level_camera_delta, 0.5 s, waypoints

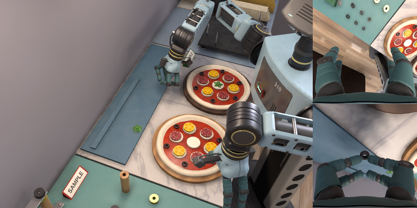R 44 901 944, -31 94 -17, 41 -2 -91, 9, tips 19 -13 109, 19 13 109, -19 11 108, -19 -11 108. L 178 697 390, 0 100 0, -22 0 98, 112, tips 19 66 131, 19 -66 131, -19 -66 131, -19 66 131. Base. Camera 964, 1 73 68, 100 -2 0

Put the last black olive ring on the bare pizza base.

R594499353497454506496t500501499i500498499m500500500r500500500 L500500500500500500500
